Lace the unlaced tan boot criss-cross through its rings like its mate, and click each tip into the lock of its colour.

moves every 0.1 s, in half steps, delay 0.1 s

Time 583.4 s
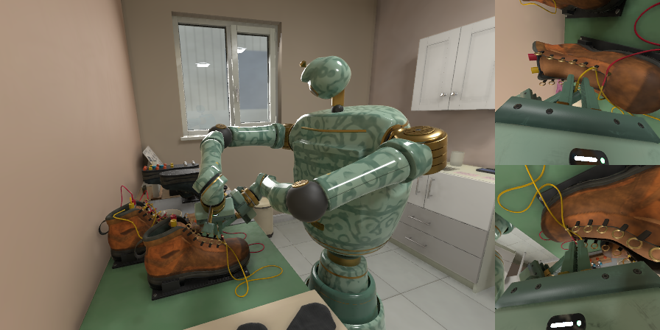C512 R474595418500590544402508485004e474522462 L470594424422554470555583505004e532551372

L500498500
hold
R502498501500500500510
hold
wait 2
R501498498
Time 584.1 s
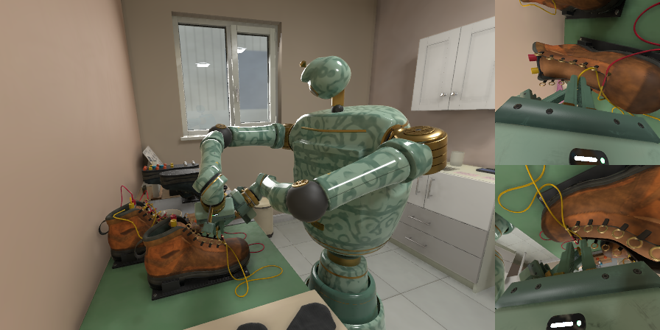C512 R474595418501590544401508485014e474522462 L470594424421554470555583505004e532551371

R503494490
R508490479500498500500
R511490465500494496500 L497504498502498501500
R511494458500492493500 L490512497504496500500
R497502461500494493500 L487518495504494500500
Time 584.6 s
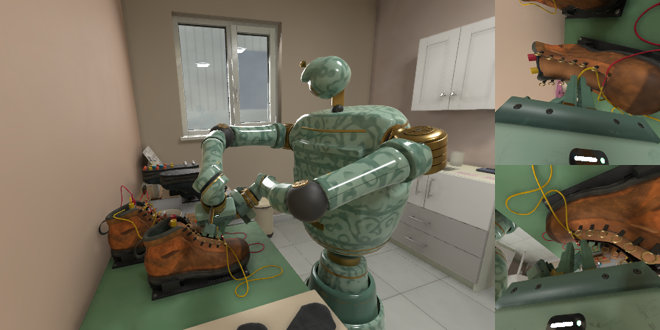C512 R476594413501590544402510482014e476521458 L470594423422554470555583506004e532551372

R484508472500496496514 L484520495504494500500
R476508481 L484520495
R477506488 L485518494502498501500
R483504493 L490514494
R489502496 L493508496502500501500e498494499
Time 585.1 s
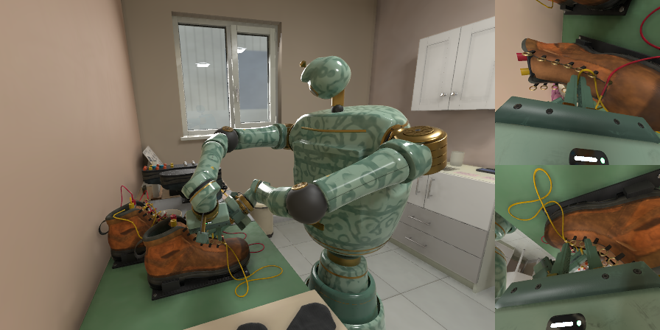C512 R471596407503589545403513480028e480523451 L465600421423555468554583511004e532553373

R494500499 L497504498
R498500499
R500500500
hold
R501500503500500500486 L501498498
R501506505 L502500492
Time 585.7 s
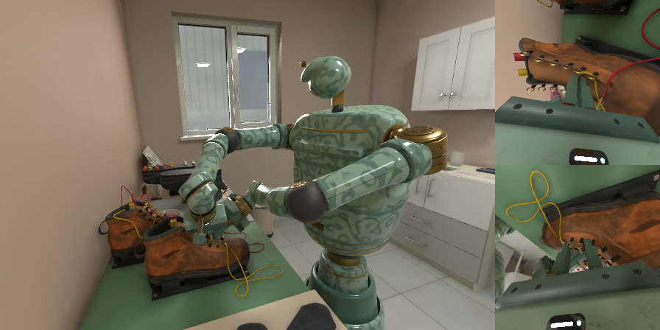C512 R470596406503589545403513480028e481524450 L465600421422555469554583511004e532552373

R500514507500502500500 L505500484
R502520508 L507500481
R501522510 L506500478
R501522510 L504500477
R500518507502502501500 L503500479
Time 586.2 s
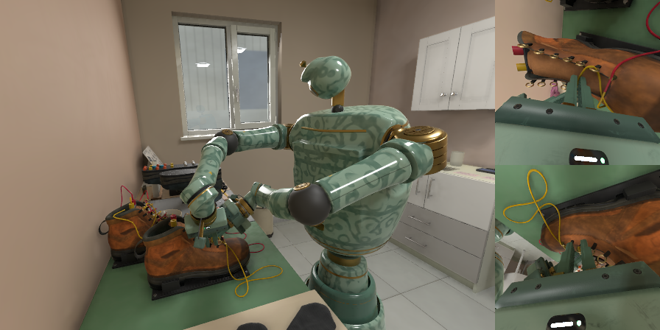C512 R470600408503589545403513481014e480526451 L466600417422555469554583511004e533552369

R500512504 L501500487
hold
L501500498
R502498501500500500486
hold
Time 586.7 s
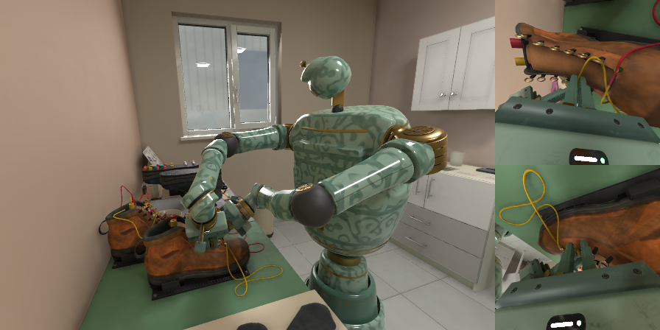C512 R470603409503589545403513482014e480528451 L466601414422555468554583511004e533552366

hold
R500498500
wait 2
L502500501500500500510
L502500501500500500508
hold
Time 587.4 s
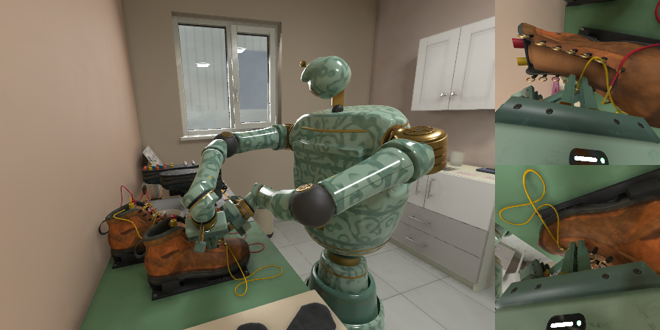C512 R470603409503589545403513482004e479528451 L466600414422554468553584511013e533551366

hold
R502498492497502501500
R502498480495508504500
R501498466491514507500 L510502503
R500496456490518508500 L518496508
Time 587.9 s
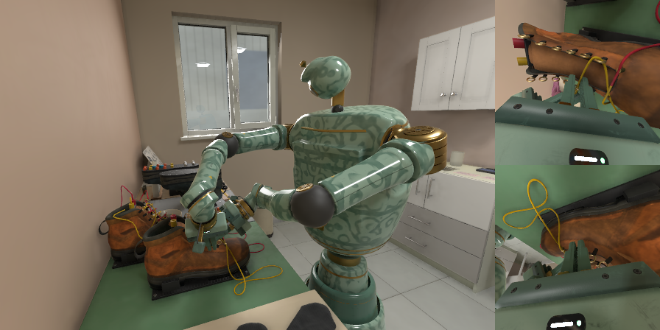C512 R470603406504590543401510487004e481529449 L466600414422553468553584511011e533551366

R503492460487524511500 L528488512
R505488473483530513500 L529480510
R503484488479536516500e475502539 L523484509503498499500
R500482496475544518500 L517486510505498503500
R499480502472550520500 L520484514508498507500
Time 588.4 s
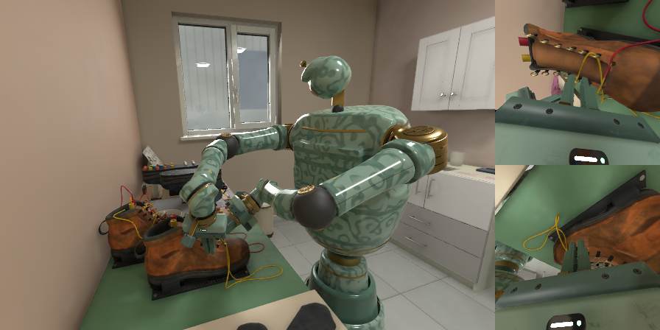C512 R471600399503596529401499511004e480529451 L471597416422555469554583513012e534552366

R500480507472552520500 L525476517513496510500e503508499
R499480513473550521500 L527476518514494511500e503510499
R497482517473550521500 L522480513511496509500
R495484520473552521500 L514488508506498506514
R495484525473552519500 L505494503502498504500
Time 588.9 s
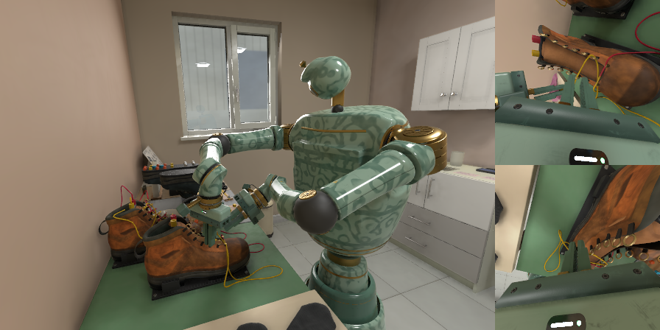C512 R469595402491599506418489556004e471530468 L477592420419551472546586522018e535555365

R494484526473552519500
R494484526474552517500
R494488526477554515500
R494490526479556508500
R494492526480558502500
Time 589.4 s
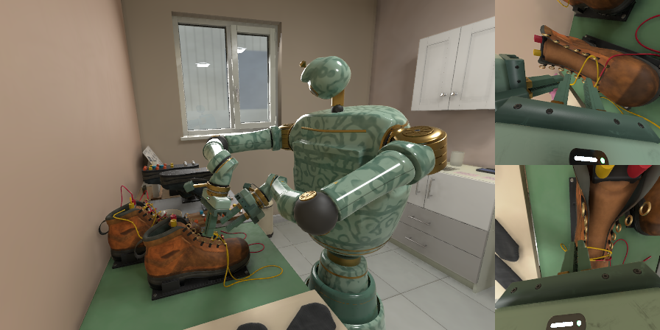C512 R467591409474596491460498592004e468534485 L477591420419550472545586523026e535555366

R494494526481558493500
R493496524483556485500
R493500524485556477500
R494502522487554474500
R497506521487552471500
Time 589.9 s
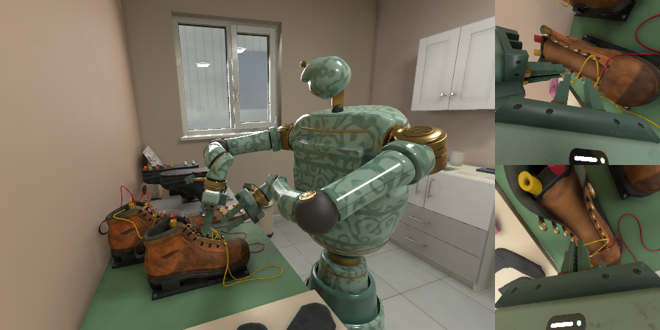C512 R465590415481598489506512599004e468538492 L477592420419551472545586523026e535555366

R499508521486550469500
R500508519487550467500
R501508517487550467500
R503508518487548467500
R505510519487548467500 L500498500
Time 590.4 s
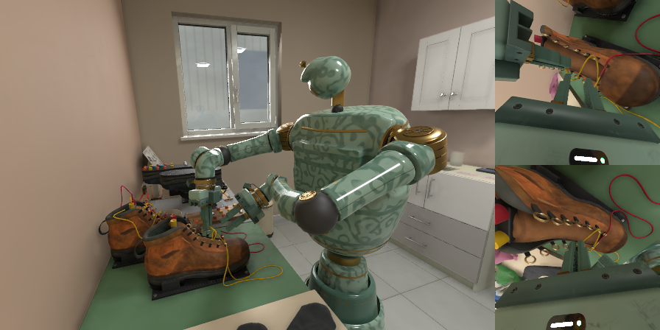C512 R465592420504598482554514583004e470547500 L477592420419551472545586523026e535555366

R506510517487550467500 L496498500
R507510516488548470500 L489498498
R505510515489542472500 L484498495
R505508512493534477500 L485498494
R504504509493524484500 L489498496
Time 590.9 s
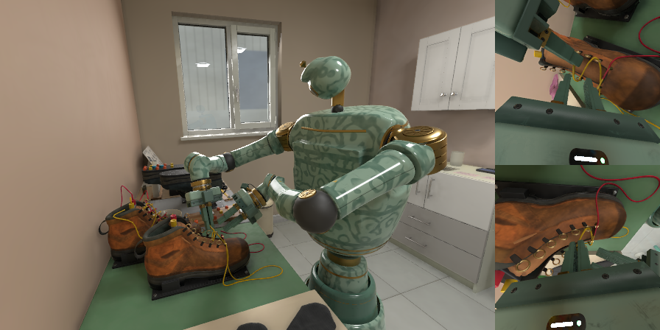C512 R466595425519592467585501552004e474556510 L475591420419551471545586523026e535554366

R504502505496514491500 L492498498
hold
hold
hold
L495502497502500501489
L487504495
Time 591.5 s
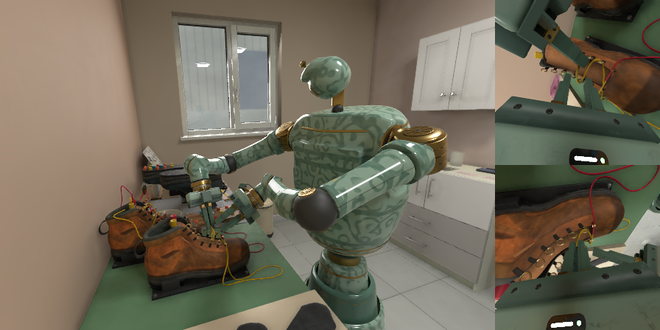C512 R466596426522590463589497545004e476559513 L473591419419551471545586523026e534553365

L481506493502500501500
L479508492502498501500
L481508493
L485506494502498501500
L490502497
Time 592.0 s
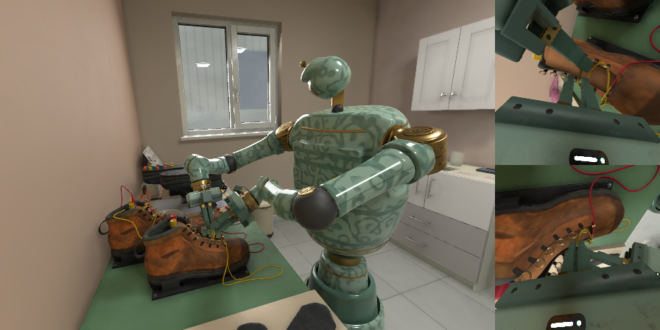C512 R466596426522590463589497545004e476559513 L468593417419550471544586525015e534553365

L497500498501500503500
hold
L502498501500500500485
L502498501
hold
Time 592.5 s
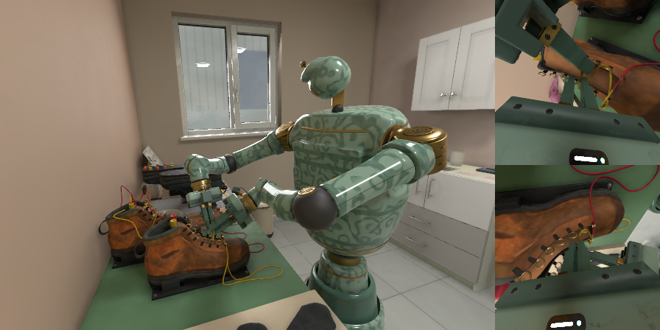C512 R466595425522590463589497545004e476559513 L467594417418550471544586526004e534553365

hold
R502502501500500500510
hold
hold
hold
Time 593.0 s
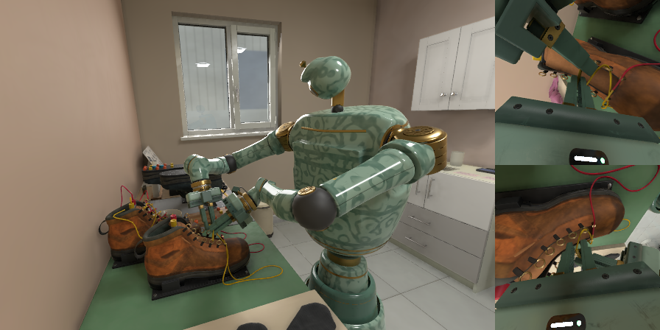C512 R466596426522590463589497545014e476559513 L467593417418550471543586526004e534553365

R502498501
R499494509
R495488520501504498500 L500500500500502500500
R491490532500510493500 L495502497500504500500e499486495
R485494537499514490500 L490506494498506499500
R477498528500512493500 L485508491498510499500
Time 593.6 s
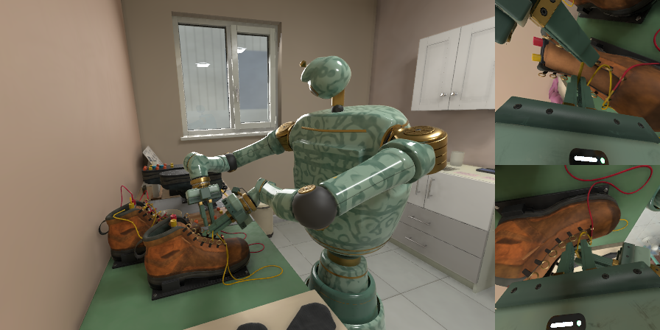C512 R464594431523589461592494539014e478558518 L466594416418550473544586524004e534551365

R470498512500508496514 L480510491498512499500
R470496499 L481510489498508499500
R475496495 L483510493498506499500
R481498496 L486506496
R486498496 L489504498
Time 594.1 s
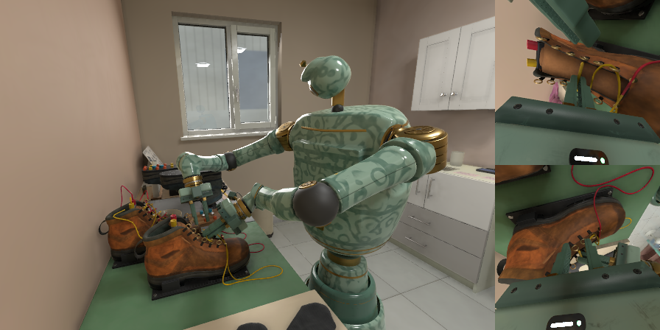C512 R457593432524589461593491536028e477557517 L461597414416550478546586520004e534549363

hold
hold
hold
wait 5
R501504498500500500486 L498500508
R503512495 L494502515
